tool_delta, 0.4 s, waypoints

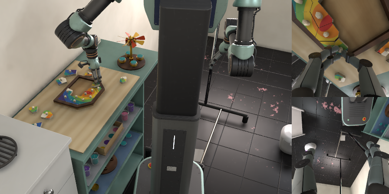R 423 986 1473, 0 100 0, -100 0 10, 126, tips 0 -75 146, 12 74 147, -12 74 147. L -260 1094 1486, 7 99 -7, -42 10 90, 2, tips 0 11 146, 12 -12 148, -12 -6 146. Base. Camera 1955, 1 63 78, 100 -1 0

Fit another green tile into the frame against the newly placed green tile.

R500500500500500500500 L500500509500500500498t500496498i500506498m500500500 B500500500
